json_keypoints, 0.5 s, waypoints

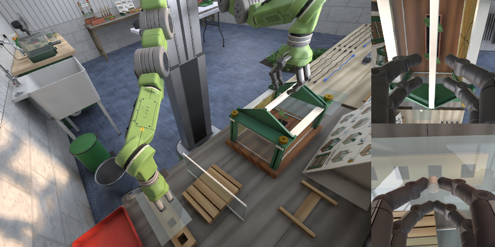R 450 -554 91, 0 0 -100, -100 1 0, 9, tips 19 -12 146, 18 13 146, -18 5 145, -18 -5 145. L 515 -1 282, 0 0 -100, -100 0 0, 30, tips 18 23 146, 18 -23 146, -18 -23 146, -18 23 146. Base. Camera 753 -567 661, -64 36 -68, 61 78 -17
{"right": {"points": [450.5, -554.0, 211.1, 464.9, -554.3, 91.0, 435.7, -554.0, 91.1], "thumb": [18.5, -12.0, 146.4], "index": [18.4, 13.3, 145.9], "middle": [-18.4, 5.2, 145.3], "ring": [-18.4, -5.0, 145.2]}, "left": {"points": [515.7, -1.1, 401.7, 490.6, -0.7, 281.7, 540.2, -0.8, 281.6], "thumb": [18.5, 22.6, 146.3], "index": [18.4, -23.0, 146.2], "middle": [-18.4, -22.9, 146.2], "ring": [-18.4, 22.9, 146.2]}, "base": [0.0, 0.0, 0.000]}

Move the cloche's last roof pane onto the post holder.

{"right": {"points": [449.1, -560.4, 188.4, 460.2, -555.7, 68.6, 440.2, -555.5, 68.4], "thumb": [18.4, 3.9, 138.7], "index": [18.4, -10.9, 133.7], "middle": [-18.4, -16.0, 133.2], "ring": [-18.4, 15.7, 133.5]}, "left": {"points": [516.1, -0.9, 383.8, 493.3, -0.4, 263.8, 538.3, -0.5, 263.7], "thumb": [18.4, 20.5, 146.3], "index": [18.4, -20.0, 145.2], "middle": [-18.4, -18.9, 145.2], "ring": [-18.4, 18.9, 145.2]}, "base": [0.1, 0.1, 0.000]}
